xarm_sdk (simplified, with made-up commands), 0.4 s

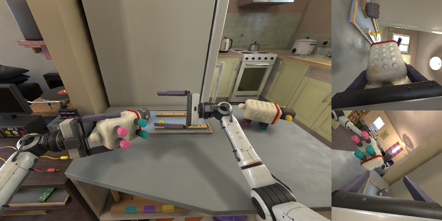R 622 -77 166, 35 93 -6, 68 -22 70, 124. L 537 76 145, 9 -100 0, 28 2 96, 102. Base. Camera 158 -17 454, 83 -16 -54, -19 -98 0
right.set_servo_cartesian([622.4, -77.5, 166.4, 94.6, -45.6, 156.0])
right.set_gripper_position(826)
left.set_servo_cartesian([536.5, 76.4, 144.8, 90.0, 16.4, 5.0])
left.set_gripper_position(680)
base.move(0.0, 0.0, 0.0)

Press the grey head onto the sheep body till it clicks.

right.set_servo_cartesian([660.2, -60.9, 150.6, 105.7, -57.1, 136.1])
left.set_servo_cartesian([536.4, 76.1, 145.2, 90.0, -17.6, 4.9])
left.set_gripper_position(614)
